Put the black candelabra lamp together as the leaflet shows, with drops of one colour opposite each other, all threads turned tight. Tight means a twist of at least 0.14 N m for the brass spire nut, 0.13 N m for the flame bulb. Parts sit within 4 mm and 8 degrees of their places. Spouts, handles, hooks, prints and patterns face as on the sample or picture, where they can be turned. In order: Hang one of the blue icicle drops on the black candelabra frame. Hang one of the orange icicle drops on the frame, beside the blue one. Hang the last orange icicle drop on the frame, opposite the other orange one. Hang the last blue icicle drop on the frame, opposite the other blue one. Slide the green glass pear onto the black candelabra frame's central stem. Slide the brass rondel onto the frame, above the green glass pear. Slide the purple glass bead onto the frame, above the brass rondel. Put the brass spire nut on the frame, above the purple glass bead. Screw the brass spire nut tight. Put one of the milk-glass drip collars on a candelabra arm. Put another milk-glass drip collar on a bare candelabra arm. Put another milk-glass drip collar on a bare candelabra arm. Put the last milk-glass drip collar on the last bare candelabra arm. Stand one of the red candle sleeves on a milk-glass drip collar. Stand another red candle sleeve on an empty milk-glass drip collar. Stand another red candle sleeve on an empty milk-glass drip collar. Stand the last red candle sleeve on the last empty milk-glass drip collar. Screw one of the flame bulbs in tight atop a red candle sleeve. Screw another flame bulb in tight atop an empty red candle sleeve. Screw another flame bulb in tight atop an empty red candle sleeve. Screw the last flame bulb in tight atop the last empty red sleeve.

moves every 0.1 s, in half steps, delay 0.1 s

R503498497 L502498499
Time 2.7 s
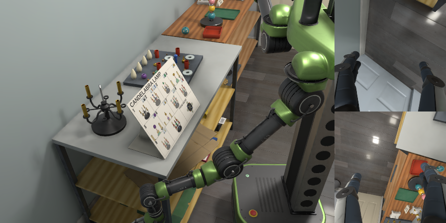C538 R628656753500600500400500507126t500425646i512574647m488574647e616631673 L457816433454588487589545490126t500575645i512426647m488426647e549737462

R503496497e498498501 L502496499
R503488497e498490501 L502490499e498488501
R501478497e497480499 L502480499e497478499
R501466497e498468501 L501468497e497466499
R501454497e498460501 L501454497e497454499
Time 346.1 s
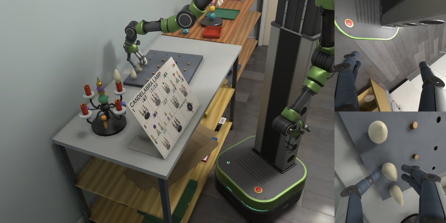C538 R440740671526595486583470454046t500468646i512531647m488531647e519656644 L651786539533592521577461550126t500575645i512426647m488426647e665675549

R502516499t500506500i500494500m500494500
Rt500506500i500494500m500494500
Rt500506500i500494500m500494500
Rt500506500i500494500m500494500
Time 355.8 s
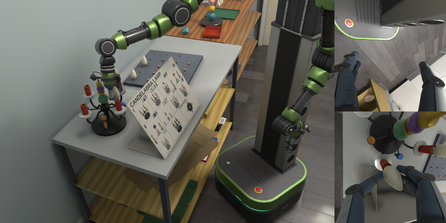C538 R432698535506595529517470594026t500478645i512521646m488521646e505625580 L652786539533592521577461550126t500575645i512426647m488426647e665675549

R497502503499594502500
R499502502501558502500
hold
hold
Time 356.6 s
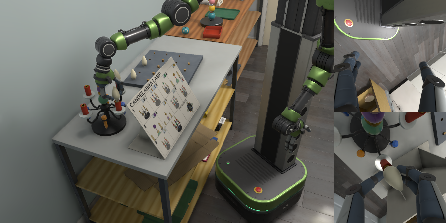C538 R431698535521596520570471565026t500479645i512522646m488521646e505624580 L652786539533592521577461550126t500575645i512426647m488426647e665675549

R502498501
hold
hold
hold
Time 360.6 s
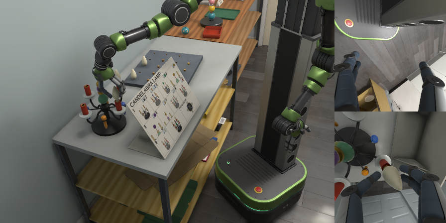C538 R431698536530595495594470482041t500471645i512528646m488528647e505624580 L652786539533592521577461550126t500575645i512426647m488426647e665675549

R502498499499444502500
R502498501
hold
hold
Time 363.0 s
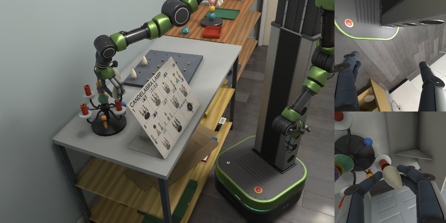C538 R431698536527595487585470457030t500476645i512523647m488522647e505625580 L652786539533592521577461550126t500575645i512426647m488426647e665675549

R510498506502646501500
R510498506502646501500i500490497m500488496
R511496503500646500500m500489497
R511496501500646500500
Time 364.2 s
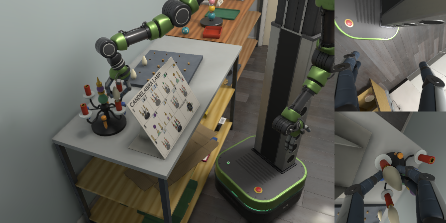C538 R432698536470596500405470496026t500477645i512521646m488520646e505626580 L652786539533592521577461550126t500575645i512426647m488426647e665675549

R500498494498648501500
R500498494498648501500
R498498494498648501500
R496498495500646500500
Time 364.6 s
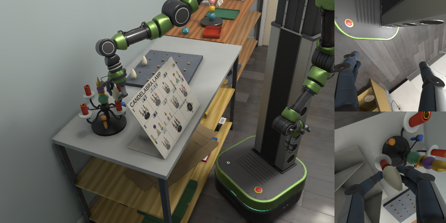C538 R432698536480595522434470569026t500478645i512521646m488520646e505625579 L652786539533592521577461550126t500575645i512426647m488426647e665675549

R495498497500646500500
R496496499501646502500
R494498500499646502500
R494498502499642502500
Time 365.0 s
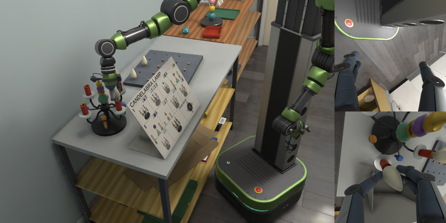C538 R432698536500595531497470595026t500478645i512521646m488520646e504622579 L652786539533592521577461550126t500575645i512426647m488426647e665675549

R496496501499622502500
R497496503499594502500
R498496501501556502500
Rm500488496
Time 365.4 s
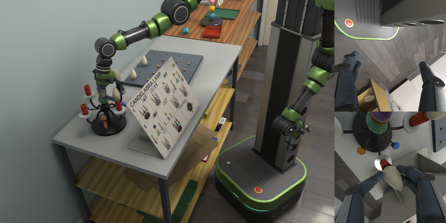C538 R431698536521595521565470570026t500478644i512521646m488521647e504623579 L652786539533592521577461550126t500575645i512426647m488426647e665675549

hold
R502496501
hold
hold
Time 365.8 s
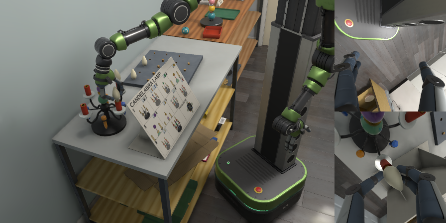C538 R431698536522595520570470565026t500479644i512522646m488521647e504622579 L652786539533592521577461550126t500575645i512426647m488426647e665675549

R502496501500500500500
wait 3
R502498501500500500500
hold
hold
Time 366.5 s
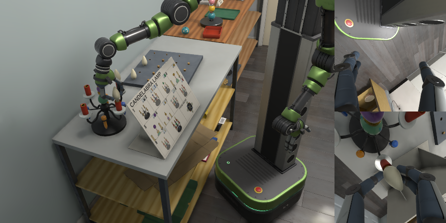C538 R431698536522595520570470565026t500479644i512522646m488521647e504623579 L652786539533592521577461550126t500575645i512426647m488426647e665675549

hold
R502496501500496500500t500507498i500493499m500492498
R502496501500490500500t500501500i500499500m500498500
R504496501500472500500t500499500i500501500m500501500
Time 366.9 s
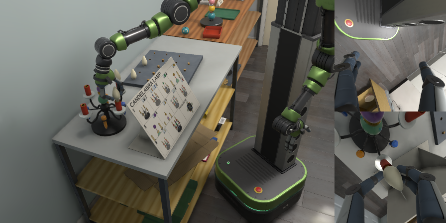C538 R431698535522595520570470564026t500478644i512522646m488521647e504623579 L652786539533592521577461550126t500575645i512426647m488426647e665675549

R506496500500446500500t500497500i500502500m500502500
R508498500500412500500t500496500i500503500m500503500
R510498499499382498500t500495500i500504499m500505499
R510498499499364498500m500505499
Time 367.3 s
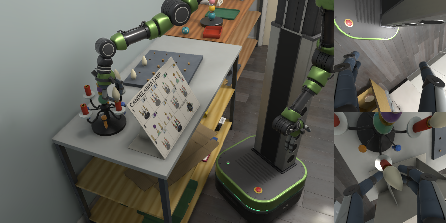C538 R431698535514595527545470584033t500475645i512525647m488525647e505624579 L652786539533592521577461550126t500575645i512426647m488426647e665675549

R511496501498356499500t500497501i500502500
R513498501498354499500
R511498503498354499500
R509496504498354499500t500499500
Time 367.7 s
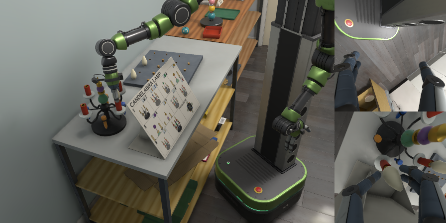C538 R432698536494595530479470593040t500471645i512528646m488529646e505625579 L652786539533592521577461550126t500575645i512426647m488426647e665675549

R510498506499354498500
R508498508499354498500
R508498508499354498500
R507496509499356498500
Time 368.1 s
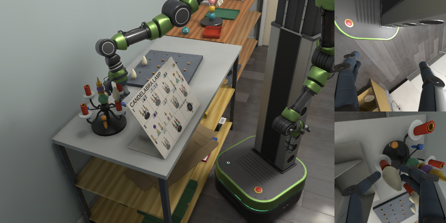C538 R432698536474595515416470546041t500470646i512528647m488529646e505625580 L652786539533592521577461550126t500575645i512426647m488426647e665675549

R507496509499356498500
R505498509499354498500
R504498507499354498500
R502498508502354499500
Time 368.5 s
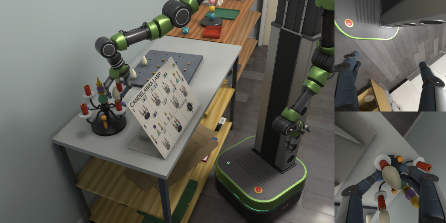C538 R432698536472596491410470469041t500470646i512528647m488529646e505626580 L652786539533592521577461550126t500575645i512426647m488426647e665675549

R500496506502354499500
R499498504502354499500
R499496502502354499500
R499498502502354499500
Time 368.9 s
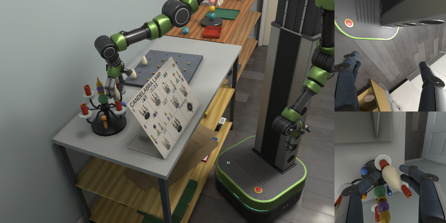C538 R431698537488596473462471412041t500470646i512528647m488529646e505626580 L652786539533592521577461550126t500575645i512426647m488426647e665675549

R497496503500354500500
R496496501500354500500
R498498499500354500500
R498498499500354500500
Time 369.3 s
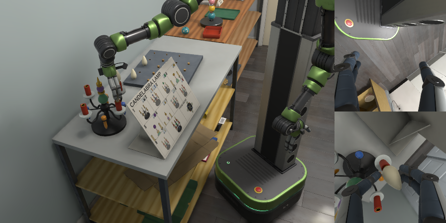C538 R431698537516595475549470418041t500470646i512528647m488529646e505625580 L652786539533592521577461550126t500575645i512426647m488426647e665675549

R499498496501354502500
R499496496501354502500
R501498496499358502500
R499498496499380502500
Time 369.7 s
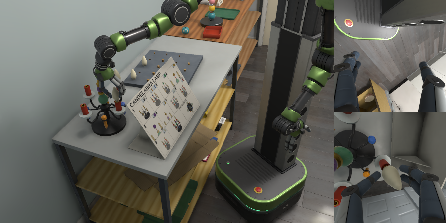C538 R431698536529595492591470472041t500470646i512528647m488529646e504624579 L652786539533592521577461550126t500575645i512426647m488426647e665675549

R499498498499408502500
R500498500501444502500
hold
hold
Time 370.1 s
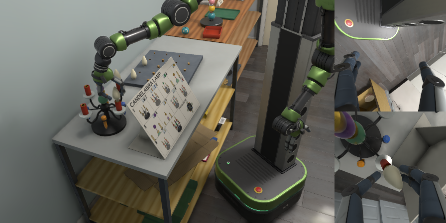C538 R431698536528596510591471529041t500470646i512528647m488529646e505624579 L652786539533592521577461550126t500575645i512426647m488426647e665675549

hold
hold
R505498503498500499500t500504500i500496500m500497500
R505498503498504499500t500505500i500495500m500496500
R505498503498522499500t500505500i500495500
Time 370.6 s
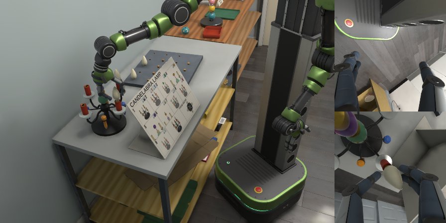C538 R431698536528596510590471531038t500472646i512526647m488528646e504624579 L652786539533592521577461550126t500575645i512426647m488426647e665675549

R504498505500546500500t500505500i500495500m500496500
R504498507500584500500t500505500i500499500m500496501
R505498509500614500500t500501500m500496501
R505498509500634500500i500501500m500495500
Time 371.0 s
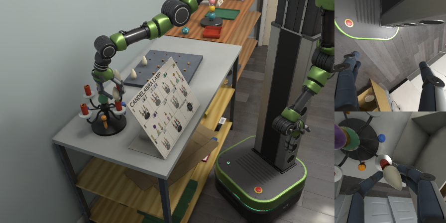C538 R431698536530595500595470502030t500476646i512523647m488523647e505625580 L652786539533592521577461550126t500575645i512426647m488426647e665675549

R507498509502642499500t500502500i500499500m500499500
R508500508502646499500t500508498i500495499m500496499
R508498508502648499500t500514495i500490497m500492497
R510500506502648499500t500518493i500488496m500488496
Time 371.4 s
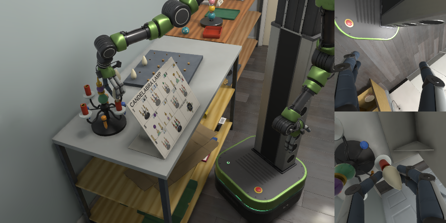C538 R431698537521595478567470433029t500476646i512522647m488522647e505626580 L652786539533592521577461550126t500575645i512426647m488426647e665675549

R512498505502648499500t500517494
R511496503502646499500
R511496501502646499500t500515495
R510496499502646499500
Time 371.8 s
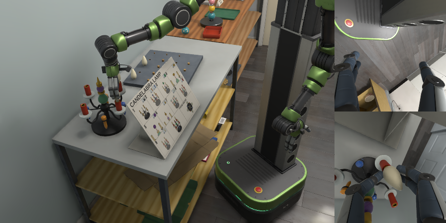C538 R432698537501595470504470405027t500478645i512522646m488522647e506627581 L651786539533592521577461550126t500575645i512426647m488426647e665675549

R510496497501646498500
R510496497499646498500
R509496495499646498500
R507498494499646498500
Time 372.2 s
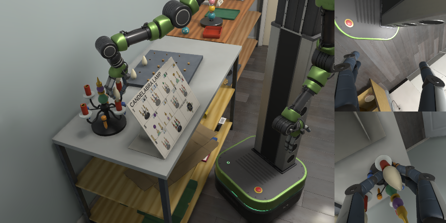C538 R432698537479595479431470434027t500477645i512521646m488521646e506627580 L652786539533592521577461550126t500575645i512426647m488426647e665675549

R507496494501642498500
R502498501500496500500
hold
hold
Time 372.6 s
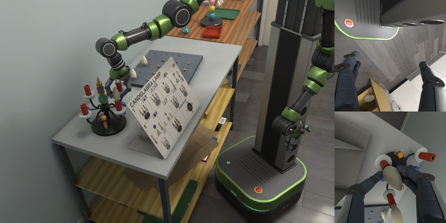C538 R432699536471596495406470486027t500477645i512521646m488521646e505626580 L652786539533592521577461550126t500575645i512426647m488426647e665675549

hold
hold
R504498499501528502500
R504498499501560502500t500518494i500488497m500487496
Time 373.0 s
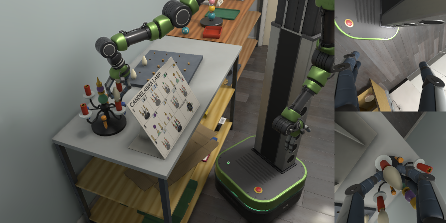C538 R432699536473596489411471466027t500477645i512521646m488521646e506627580 L652786539533592521577461550126t500575645i512426647m488426647e665675549

R503498497500570500500t500518493i500487496
R504498499500560500500
R504498499500538500500m500486495
hold
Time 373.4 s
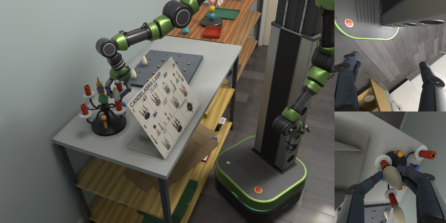C538 R432699536470595500405470500027t500478645i512521646m488521646e506627580 L652786539533592521577461550126t500575645i512426647m488426647e665675549

hold
hold
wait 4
R502496499
hold
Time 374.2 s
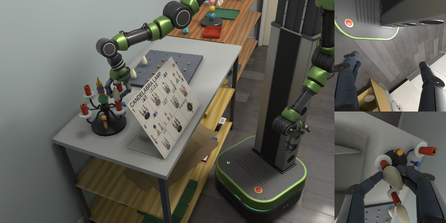C538 R432699536470595501405470505027t500478645i512521646m488521646e506628580 L652786539533592521577461550126t500575645i512426647m488426647e665675549

hold
hold
R502496499498520501500
R501496498498544501500t500517495m500487496
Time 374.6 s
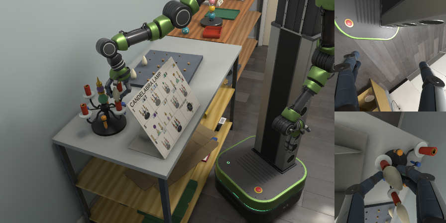C538 R432699536470595501405470505027t500478645i512521646m488521646e506627580 L652786539533592521577461550126t500575645i512426647m488426647e665675549

R501496498498578501500
R501498496500606500500t500516495i500488496m500488496
R499498496500626500500
R499498496500634500500
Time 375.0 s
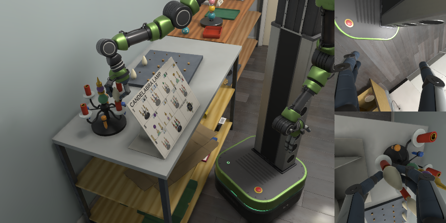C538 R432699536472595512413470539027t500477645i512521646m488521646e506627580 L652786539533592521577461550126t500575645i512426647m488426647e665675549

R497498497498636501500
R498498499498636501500
R498498501499636502500
R498498501499636502500t500515495i500489497
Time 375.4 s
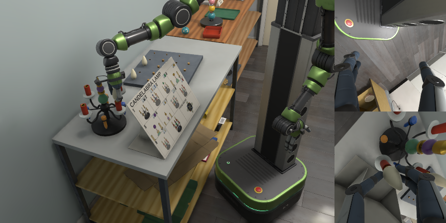C538 R432699535488595528465470589027t500477645i512521646m488521646e505626580 L652786539533592521577461550126t500575645i512426647m488426647e665675549

R498498501499636502500
R499498502498632501500
R499498502500612500500
R501498502500586500500
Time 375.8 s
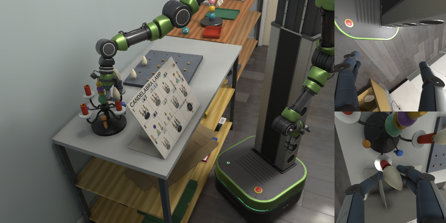C538 R431699535511595528537470588027t500477645i512521646m488521646e506626580 L652786539533592521577461550126t500575645i512426647m488426647e665675549

R502498501501552502500
hold
hold
R504498501500502500500
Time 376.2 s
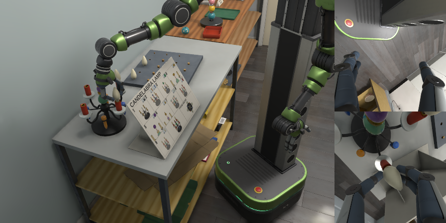C538 R431699536520596522568471567027t500477645i512521646m488521646e505625579 L652786539533592521577461550126t500575645i512426647m488426647e665675549

hold
hold
hold
R504498501500498500500t500508498i500494499m500494499
R504498501500492500500t500501500i500499500m500499500
